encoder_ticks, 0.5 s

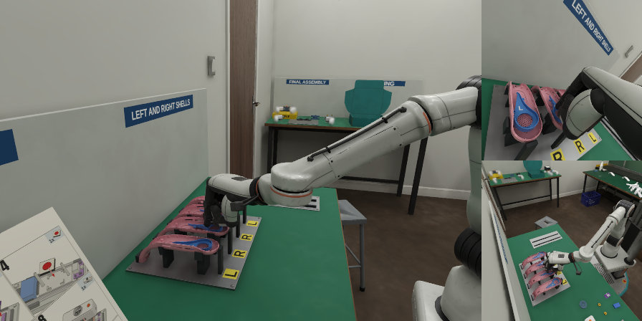R joints -28 9 110 -95 48 100, 709 168 86, 45 -8 -89, 81 -39 44, 0, tips 30 63 114, 24 70 177, 9 62 106, -14 57 94, -31 55 85. Torso joints 292. Base. Camera 320 791 476, 41 -86 -29, -90 -43 1
1733,2154,3301,968,2595,3189,0,30,63,114,24,70,177,9,62,106,-14,57,94,-31,55,85,292,0,0,2048

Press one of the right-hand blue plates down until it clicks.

1734,2153,3298,977,2594,3179,0,30,63,114,25,66,177,9,62,106,-14,57,94,-31,55,85,290,0,0,2048
